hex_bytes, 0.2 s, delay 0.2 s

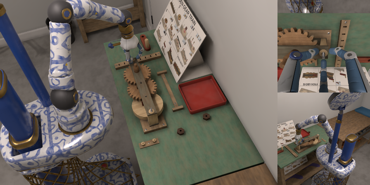R -180 1130 1211, 1 100 1, 26 -1 96, 34, tips 0 -24 146, 21 13 147, -22 13 146. Base. Camera 2092, -10 75 65, 99 13 0

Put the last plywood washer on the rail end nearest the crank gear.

7E27F9681800800800BA38007D17FE81781A8017E980D801800800800
